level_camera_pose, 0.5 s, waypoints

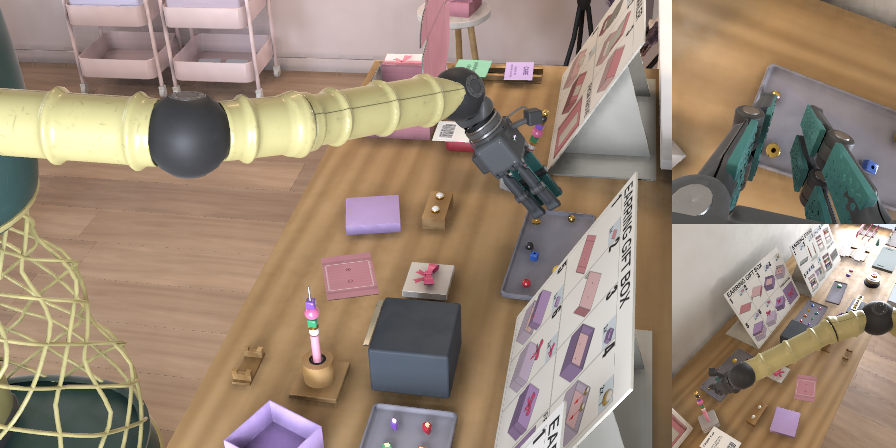R 271 890 1416, 58 80 -16, -26 0 -97, 26. Camera 945, -5 54 84, 100 8 0
R568723604558580484474500403026

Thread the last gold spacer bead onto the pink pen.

R568728604558580484474500403022
